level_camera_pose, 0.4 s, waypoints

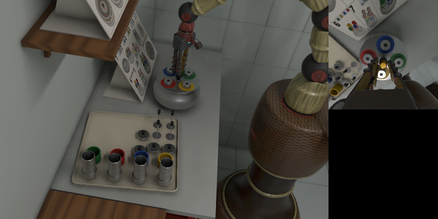R 162 983 1298, -1 100 0, 68 0 73, 29. Camera 1168, 6 69 72, 100 -9 0
R540746575499600500568500573029

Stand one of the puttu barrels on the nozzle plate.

R541745575499600500568500573033
